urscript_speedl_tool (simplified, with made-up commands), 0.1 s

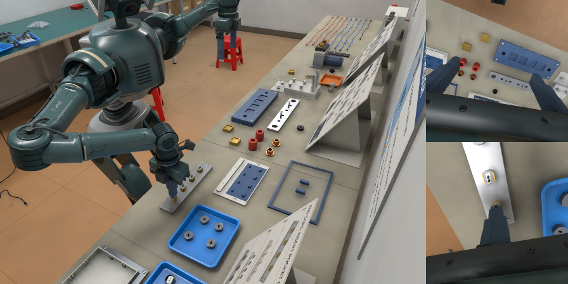R -145 675 648, -1 100 0, 86 1 -51, 0. L 40 403 1092, 0 100 0, 39 0 92, 110. Base. Camera 725, -2 60 80, 100 3 0

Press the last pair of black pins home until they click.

right: speedl(in_tool([0.000, 0.001, 0.017, 0.00, 0.00, 0.00]), a=5)
right: rq_move(255)
left: speedl(in_tool([0.000, 0.000, 0.000, 0.00, 0.00, 0.00]), a=5)
left: rq_move(0)
set_base([0.000, 0.000, 0.00])
